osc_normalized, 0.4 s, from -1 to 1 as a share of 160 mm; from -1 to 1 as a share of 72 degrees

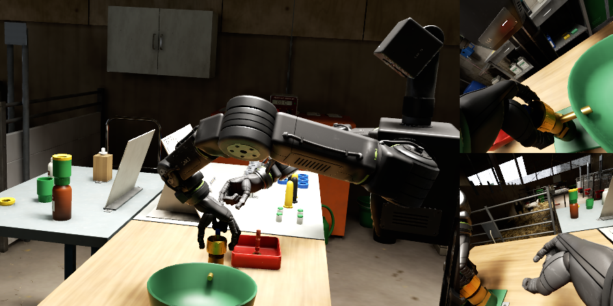R 481 -53 961, 4 82 -57, 100 -5 0, 19, tips 13 17 105, 13 62 106, 5 37 62, -9 34 55, -18 33 50. L 454 128 916, 0 0 -100, 91 42 0, 53, tips 13 -6 104, 20 -72 106, 5 -72 105, -8 -34 52, -18 -33 48. Base. Camera 122 1198 1339, 28 -94 -18, -95 -29 6

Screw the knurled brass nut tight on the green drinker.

[0.000, 0.001, 0.000, 0.000, 0.000, 0.000, 0.52, 0.000, 0.000, 0.000, 0.000, 0.000, 0.000, 0.000, 0.000, 0.000, 0.000, 0.000, 0.000, 0.000, 0.000, 0.000, -0.001, 0.006, -0.005, 0.000, -0.002, 0.575, -0.30, 0.000, -0.006, 0.000, 0.000, 0.000, 0.000, 0.000, 0.000, 0.000, 0.000, 0.002, 0.015, -0.004, 0.006, 0.008, 0.000, 0.000, 0.000]
